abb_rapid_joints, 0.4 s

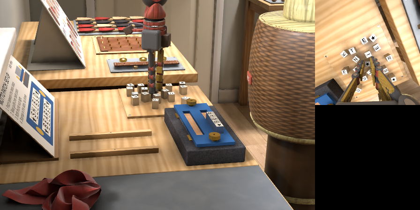R joints -7 23 39 100 -1 18 -155, 501 57 38, 0 -1 -100, -30 -95 1, 18. Torso joints 261. Camera 527 1555 555, -2 -93 -36, -100 2 1
MoveAbsJ [-6.9,22.7,39.4,99.9,-0.7,18.0,-155.1], vmax, fine, tool0;
g_MoveTo 18.4;
Set_torso [260.5];

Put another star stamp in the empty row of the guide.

MoveAbsJ [-8.2,16.7,37.2,103.2,-0.6,23.0,-149.9], vmax, fine, tool0;
g_MoveTo 12.6;
